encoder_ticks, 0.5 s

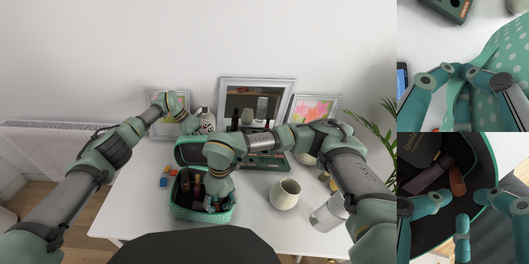R joints 80 29 -94 123 -125 107 54, 340 -96 860, -19 -2 -98, -98 -10 19, 30, tips 0 -23 147, 20 12 146, -20 11 147. L joints 75 2 -66 42 -109 99 -126, 587 -88 909, -23 -61 -76, -57 -55 61, 0, tips 0 5 148, 5 -4 148, -9 -7 149. Torso joints 347. Base. Camera 111 -9 1390, 75 -7 -66, -9 -100 0
2959,2381,983,3443,622,3263,2657,30,0,-23,147,20,12,146,-20,11,147,2901,2067,1294,2530,808,3177,619,0,0,5,148,5,-4,148,-9,-7,149,347,0,0,2048

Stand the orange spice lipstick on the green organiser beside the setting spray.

2938,2384,966,3428,601,3244,2651,30,0,-23,146,20,12,146,-20,11,147,2900,2068,1295,2531,808,3175,620,44,0,-25,127,-29,17,115,27,15,116,347,0,0,2048
